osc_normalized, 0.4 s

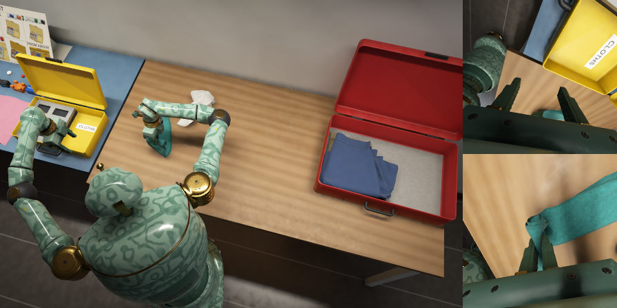R 499 -213 81, -14 16 -98, 67 -71 -21, 9. L 635 103 170, -15 -22 -96, 82 -57 0, 66. Base. Camera -325 -123 1457, 38 -22 -90, -54 -84 -2

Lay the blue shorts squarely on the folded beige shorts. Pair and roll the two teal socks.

[-0.070, 0.097, -0.055, 0.236, 0.149, -0.281, 0.92, 0.000, 0.000, 0.000, 0.000, 0.000, 0.000, -0.20, 0.000, 0.000, 0.000]
